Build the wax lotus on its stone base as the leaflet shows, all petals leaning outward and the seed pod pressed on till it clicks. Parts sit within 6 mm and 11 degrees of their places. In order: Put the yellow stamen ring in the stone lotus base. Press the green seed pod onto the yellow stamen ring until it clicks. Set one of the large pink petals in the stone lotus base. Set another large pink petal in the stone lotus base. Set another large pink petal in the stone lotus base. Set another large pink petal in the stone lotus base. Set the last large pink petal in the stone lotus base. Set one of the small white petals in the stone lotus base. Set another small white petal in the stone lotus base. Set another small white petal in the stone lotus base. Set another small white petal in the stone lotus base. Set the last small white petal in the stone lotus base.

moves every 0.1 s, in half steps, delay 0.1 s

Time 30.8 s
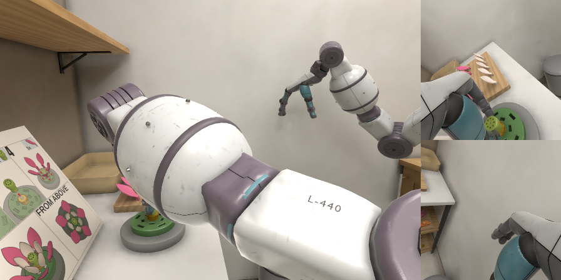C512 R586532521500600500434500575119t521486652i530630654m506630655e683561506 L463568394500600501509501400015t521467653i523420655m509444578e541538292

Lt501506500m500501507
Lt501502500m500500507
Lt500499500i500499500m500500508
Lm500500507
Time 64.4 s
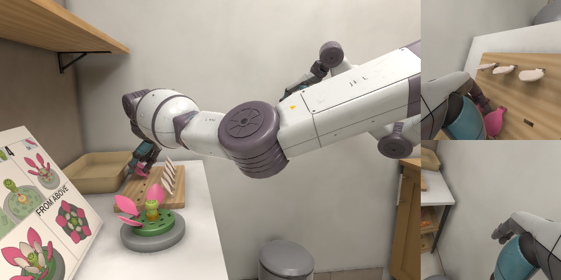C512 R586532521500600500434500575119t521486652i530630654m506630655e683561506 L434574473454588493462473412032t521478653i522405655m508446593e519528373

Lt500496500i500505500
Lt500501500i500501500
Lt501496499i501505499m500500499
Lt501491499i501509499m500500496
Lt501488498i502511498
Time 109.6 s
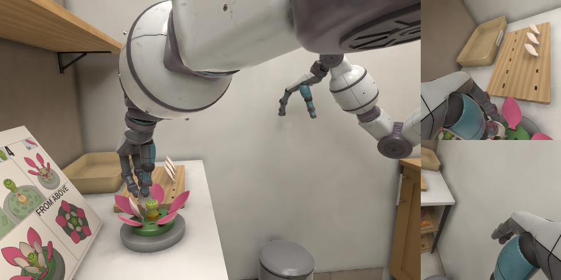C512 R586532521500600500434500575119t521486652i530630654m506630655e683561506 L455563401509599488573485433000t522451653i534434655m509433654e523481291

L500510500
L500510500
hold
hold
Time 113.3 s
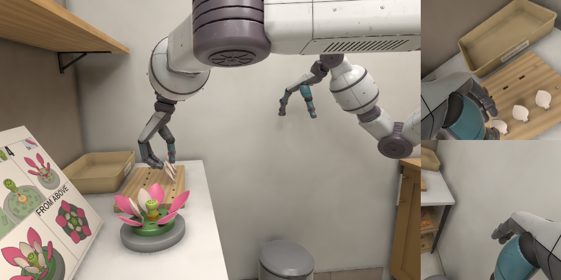C512 R586532521500600500434500575119t521486652i530630654m506630655e683561506 L459566461535593502593465509020t521462653i534422654m509422654e507480357

L500518500
hold
hold
hold
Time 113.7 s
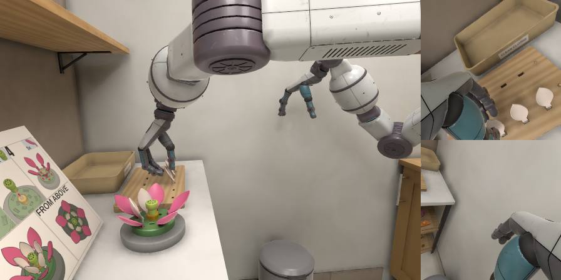C512 R586532521500600500434500575119t521486652i530630654m506630655e683561506 L459569461535594502593465509020t521462653i534422654m509422654e507481357

Lt500498500i500501500m500501500
Lt500495500i500504500m500504500
hold
Lt500496500i500504500m500504500
Lt500496500i500504500m500504500
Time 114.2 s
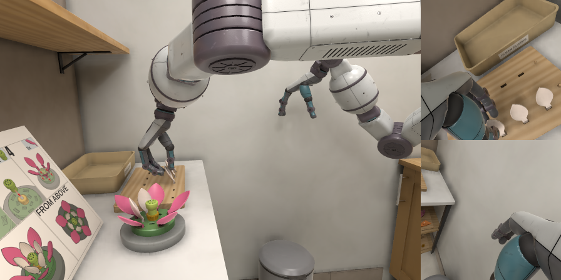C512 R586532521500600500434500575119t521486652i530630654m506630655e683561506 L459569461535594502593465509013t521458653i534425654m509425654e507481357

Li500504500m500504500
Lt500496500i500504500m500504500
Lt500496500i500505500m500505500
Lt500496500
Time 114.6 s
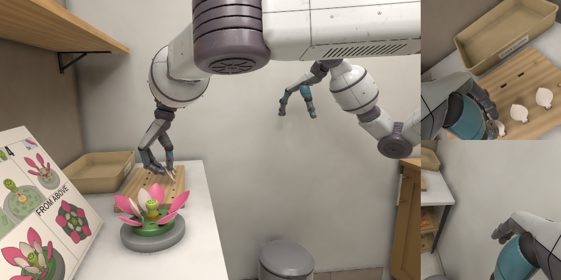C512 R586532521500600500434500575119t521486652i530630654m506630655e683561506 L459569461535594502593465509004t521454653i534429654m509430654e507481357

Lt500496500i500505500m500505500
Lt500498499i500501499m500501499
Lt501492497i499503498m499503498
Lt501487495i498504498m499504497
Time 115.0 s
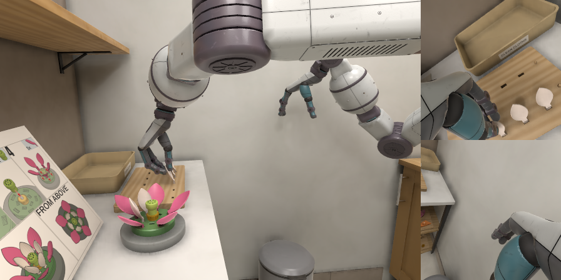C512 R586532521500600500434500575119t521486652i530630654m506630655e683561506 L459569461535594502593465509000t521453654i534433655m509433655e507481357

Lt502487495i498505498m499505497
Li499506498m500506497
L500492500
L498484499e499486502
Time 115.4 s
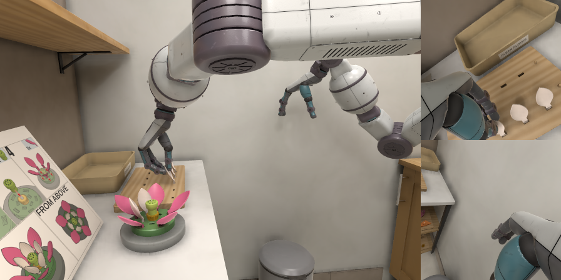C512 R586532521500600500434500575119t521486652i530630654m506630655e683561506 L459569461535594502593465509000t522450652i534432654m509433654e507481357

L498476499t501489496
L500476500
L500484500
hold
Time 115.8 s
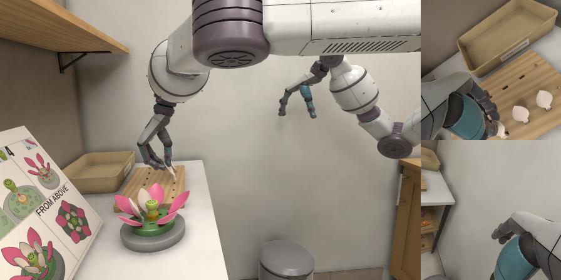C512 R586532521500600500434500575119t521486652i530630654m506630655e683561506 L459565461535594502593465509000t522450652i534433654m509433654e507479356

hold
hold
L501476486500498500500
L502450464500492500500
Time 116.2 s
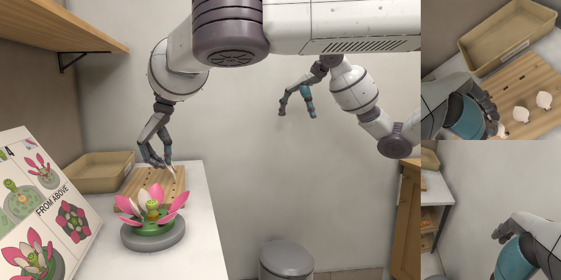C512 R586532521500600500434500575119t521486652i530630654m506630655e683561506 L459564461535594502593465509000t522450652i534433654m509433654e507479356

L504440434500476503500
L508446409499460504500e505476416
L508454394498448506500e507476416
L508460392495438506500e511480421
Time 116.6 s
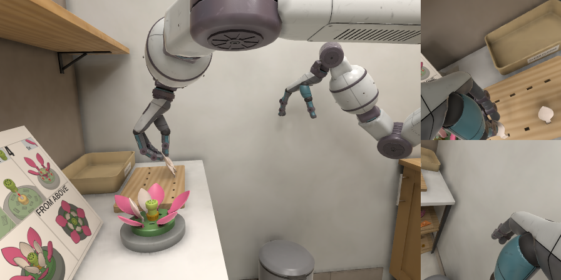C512 R586532521499600500434500575119t521486652i530630654m506630655e683561506 L460552445531595510590468530000t522450652i534433654m509433654e507474343

L510464393494432505500
L510468396491430506500
L508468399491430506500
L508466402490430503500
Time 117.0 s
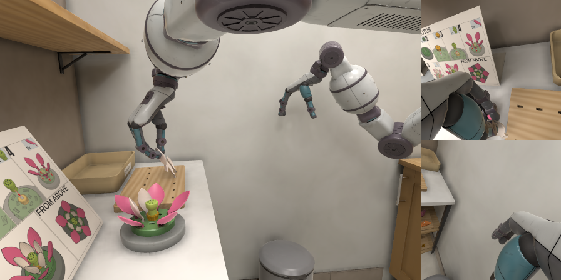C512 R586532521499600500434500575119t521486652i530630654m506630655e683561505 L461544423517597520565474571000t522450652i534433654m509433654e510472326

L510466398489430502500e512494457
L509466397489430502500e512492459
L508472394488434499500
L508484394490442497500
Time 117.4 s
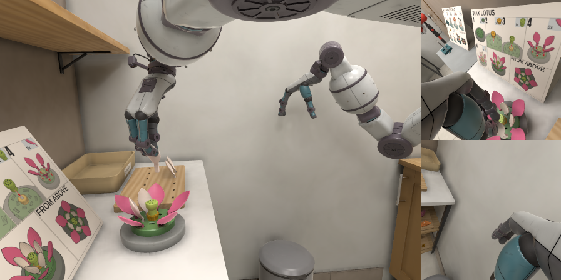C512 R586532521499600500434500575119t521486652i530630654m506630655e683561506 L463536400504598520520480596000t522450652i534433654m509433654e513471314

L507520403491456498500
L504554421494470498500
L502582457496484499500
L500590493e496512505
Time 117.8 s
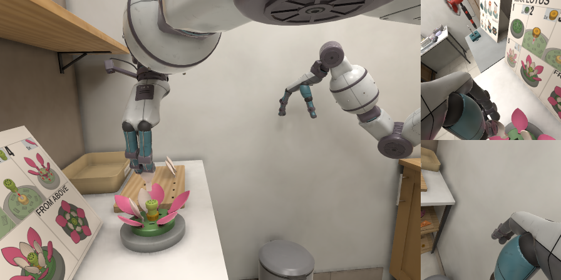C512 R586532521499600500434499575119t521486652i530630654m506630655e683561505 L464545380499599516491484598000t522450652i534433654m509433654e517476302

L499576514498500499500
L497552518
L498526509
L502508501
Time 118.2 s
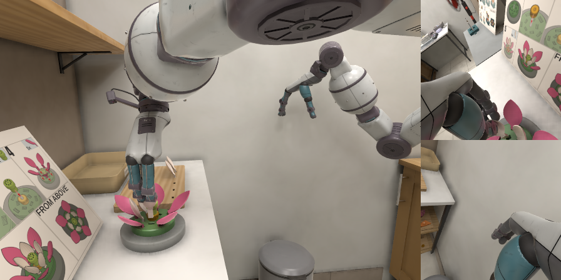C512 R586532521500600500434500575119t521486652i530630654m506630655e682561506 L464558383499599515491485598000t522450652i534433654m509433654e515477307

hold
L500500500
hold
hold
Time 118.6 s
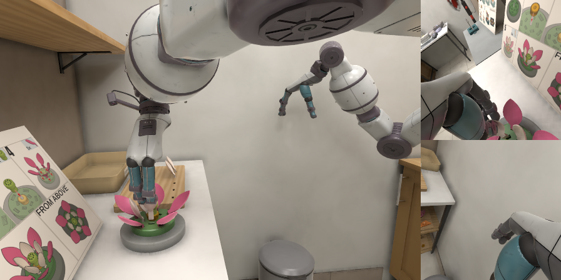C512 R586532521500600500434499575119t521486652i530630654m506630655e682561506 L464558383499599515491485598000t522450652i534433654m509433654e515477306

hold
L499500502
hold
hold
hold
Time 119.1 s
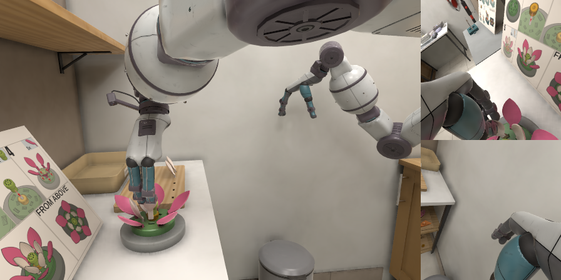C512 R586532521500600500434500575119t521486652i530630654m506630655e682561506 L463558384499599515491485598000t522450652i534433654m509433654e515477307

L500502500
L500506500498502499500
L497510500
L499510502
L500508500
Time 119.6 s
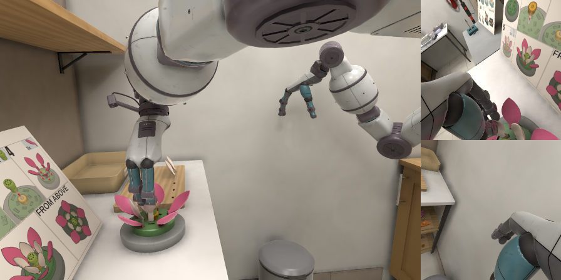C512 R586532521500600500434500575119t521486652i530630654m506630655e682561506 L463559384500599514491486599000t522450652i534433654m509433654e515477308

L501506498
L501504498
L500504500
L499504502
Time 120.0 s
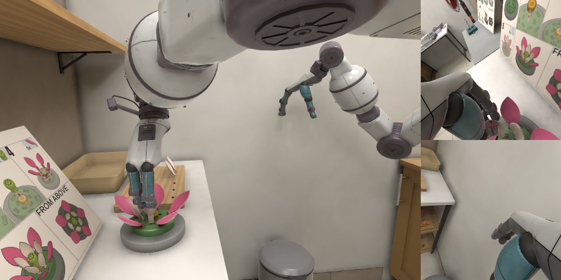C512 R586532521500600500434500575119t521486652i530630654m506630655e682561506 L463561383500599514491486599000t522450652i534433654m509433654e515478308

L500504500
L500506500
L500508500
L500510500
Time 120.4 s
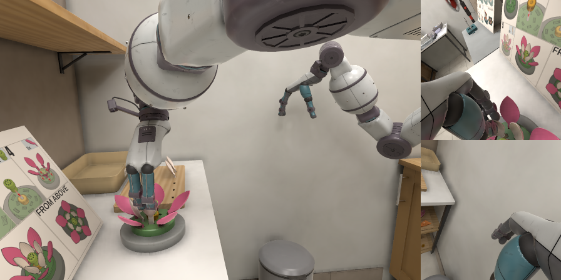C512 R586532521500600500434500575119t521486652i530630654m506630655e682561506 L463562383500599514491486599000t522450652i534433654m509433654e515478308

L500510500
L500510500
L500508500
L500506500
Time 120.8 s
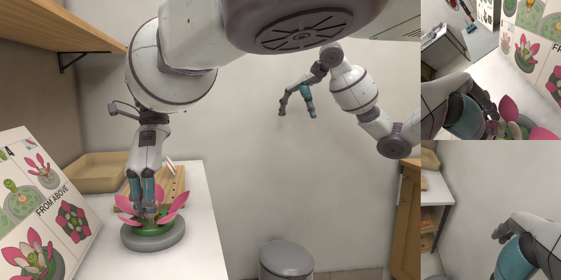C512 R586532521500600500434500575119t521486652i530630654m506630655e682561506 L463564383500599514491486599000t522450652i534433654m509433654e515479308

L500504500
hold
hold
Lt500495499i499503499m499503499
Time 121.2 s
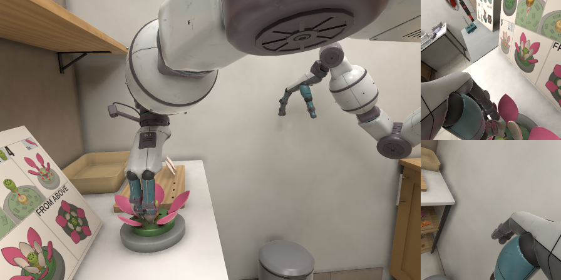C512 R586532521500600500434500575119t521486652i530630654m506630655e682561506 L463565383500599514491486599000t521451652i534433654m509433654e515479308

Lt500501500i500501500m500501500
Li500499500m500499500
Li500499500
Lt500500499i500498500m500498500
Lt500501500
Lt500504500i500495500m500495500
Lt500505500
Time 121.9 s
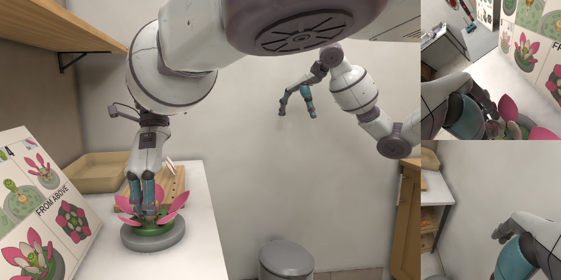C512 R586532521500600500434500575119t521486652i530630654m506630655e682561506 L463565383500599514491486599002t522453652i534430654m509430654e515479308

Lt500504500m500496500
hold
Lt500502501
Li500499500
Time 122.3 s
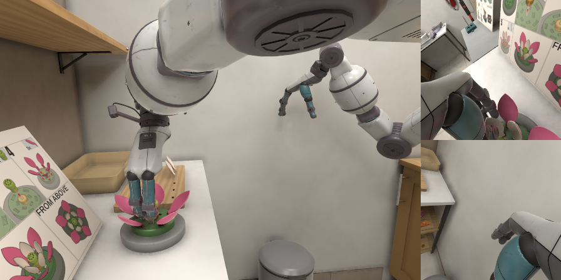C512 R586532521500600500434500575119t521486652i530630654m506630655e682561506 L463565383500599514491486599011t521458653i534426654m509426654e515479308

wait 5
L501500498
hold
hold
hold
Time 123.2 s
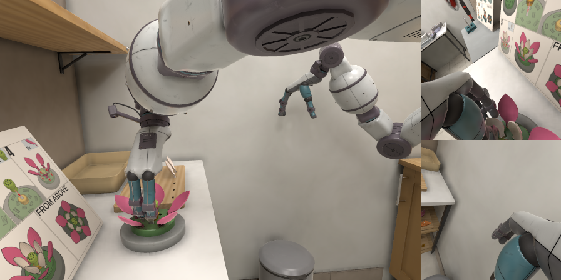C512 R586532521500600500434500575119t521486652i530630654m506630655e682561506 L463565383500599514491486599012t521458653i534425654m509426654e515479308

L500468493t500504500i500497500m500496500
L500440493500502500500
L498440533502512501500e496480512
L495458581503524500500e480480555
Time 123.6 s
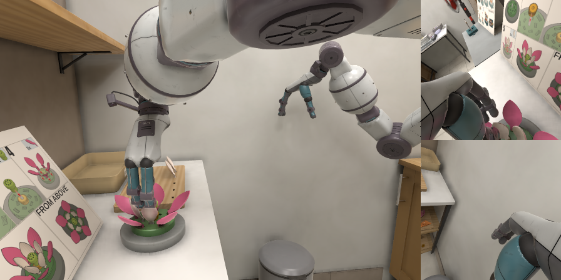C512 R586532521500600500434500575119t521486652i530630654m506630655e682561506 L463557383500599515493485599018t521462653i534423654m509423654e516478306

L493478614504540498500e475486571
L491498623506552499500e478492571
L489502623510562500500e481488570
L491504620511568498500
